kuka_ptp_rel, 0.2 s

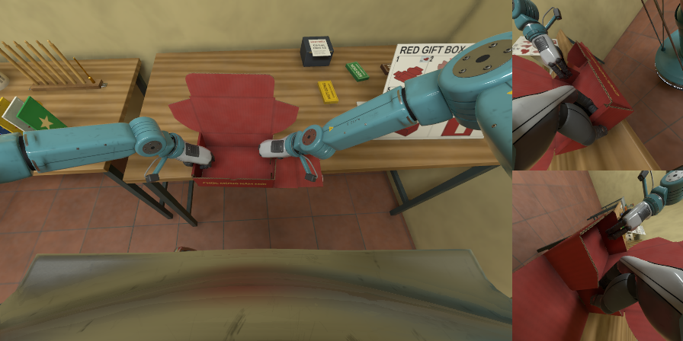R joints 88 18 -139 89 -17 -17 78, 482 -55 41, 44 -5 -90, 11 99 0, 0, tips 10 41 123, 17 52 125, 3 52 124. L joints 64 46 -96 97 63 -37 -29, 440 179 42, 22 22 -95, -15 97 19, 5, tips 14 -37 123, 20 -55 122, 4 -58 123. Torso joints 376. Base. Head -1 62. Camera 108 -1 633, 47 0 -88, -1 -100 0

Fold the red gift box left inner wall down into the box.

R: PTP_REL {A1 0.08, A2 0.05, A3 -0.06, A4 0.27, A5 0.01, A6 -0.23, A7 -0.03}
L: PTP_REL {A1 -0.31, A2 1.62, A3 0.28, A4 0.94, A5 2.03, A6 2.74, A7 -2.70}
L: GRIP(4.7)
L: SET_thumb({thumb_x -2.0, thumb_y 16.1, thumb_z 5.0})
L: SET_index({index_x 0.0, index_y -5.2, index_z 1.1})
L: SET_middle({middle_x 0.0, middle_y -4.0, middle_z 1.1})
